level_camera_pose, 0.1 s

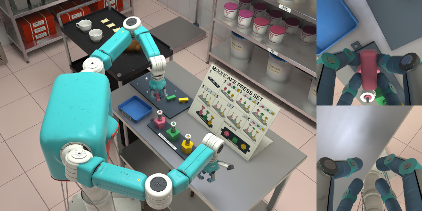R 199 1236 812, -1 100 0, -92 -1 -39, 27, tips 0 -20 123, 20 0 123, 0 20 123, -20 0 123. L -11 1193 1262, 0 100 1, 58 -1 81, 23, tips 0 18 122, 20 0 122, 0 -19 122, -19 0 122. Base. Camera 1339, 0 71 71, 100 1 0
R550809453499600500408499461027t500500500i500500500m500500500r500500500 L497798565500600501558499581023t500500500i500500500m500500500r500500500 B500500500

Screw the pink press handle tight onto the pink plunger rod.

L499795554500600501546500589008t500484492i479500489m500520489r520501490
